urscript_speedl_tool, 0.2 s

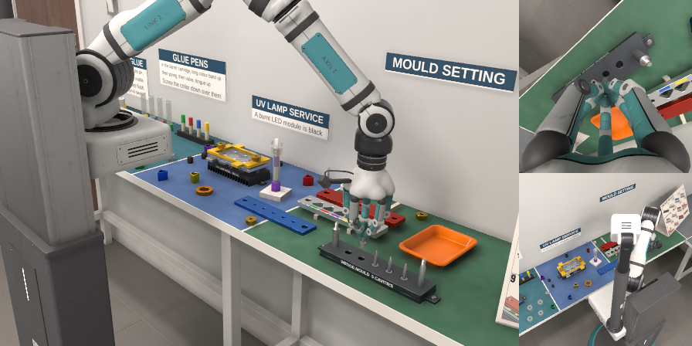R 233 541 1022, -1 100 0, 73 0 69, 2, tips 0 -9 145, 9 -3 145, 6 6 146, -5 7 146, -8 -4 145. Base. Camera 633, 0 37 93, 100 -1 0

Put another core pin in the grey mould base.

speedl(in_tool([-0.004, -0.001, 0.092, 0.00, 0.00, 0.00]), a=5)
rq_move(255)
set_thumb([0.000, 0.000, 0.000])
set_index([0.000, 0.000, 0.000])
set_middle([0.000, 0.000, 0.000])
set_ring([0.000, 0.000, 0.000])
set_little([-0.003, -0.001, 0.005])
set_base([0.000, 0.000, 0.00])
